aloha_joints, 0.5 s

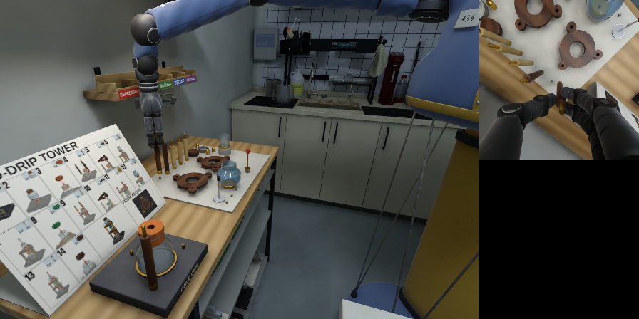R joints 98 31 -124 62 -66 19 28, 965 -393 178, 0 -1 -100, -10 99 -1, 6, tips 0 -15 176, 15 12 178, -15 14 178. Torso joints 835. Base. Camera 873 518 492, -21 -89 -40, -97 23 1
[1.710, 0.537, -2.167, 1.087, -1.153, 0.325, 0.487, 0.04, 0.000, -0.015, 0.176, 0.015, 0.012, 0.178, -0.015, 0.014, 0.178, 0.835, 0.000, 0.000, 0.000]

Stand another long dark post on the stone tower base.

[1.730, 0.538, -2.152, 1.118, -1.177, 0.320, 0.508, 0.00, 0.000, -0.011, 0.174, 0.015, 0.008, 0.177, -0.015, 0.010, 0.177, 0.836, 0.000, 0.000, 0.000]
